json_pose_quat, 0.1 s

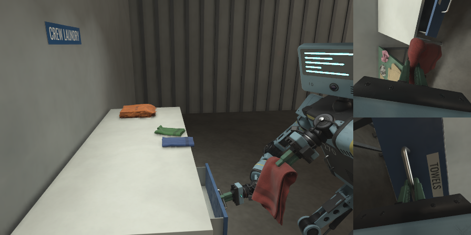R 638 -95 679, 97 19 -14, 14 1 99, 12. L 505 232 1054, 71 0 -71, -71 1 -71, 13. Base. Camera 923 999 1489, -5 -95 -29, -100 5 -2
{"right": {"position": [0.638, -0.095, 0.679], "rotation": [0.412, 0.485, 0.578, 0.511], "gripper": 0.012}, "left": {"position": [0.505, 0.232, 1.054], "rotation": [0.271, -0.650, 0.656, -0.271], "gripper": 0.013}, "base": [0.000, 0.000, 0.000]}

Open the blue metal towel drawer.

{"right": {"position": [0.608, -0.097, 0.678], "rotation": [0.412, 0.482, 0.581, 0.510], "gripper": 0.000}, "left": {"position": [0.504, 0.231, 1.054], "rotation": [0.273, -0.649, 0.657, -0.271], "gripper": 0.007}}
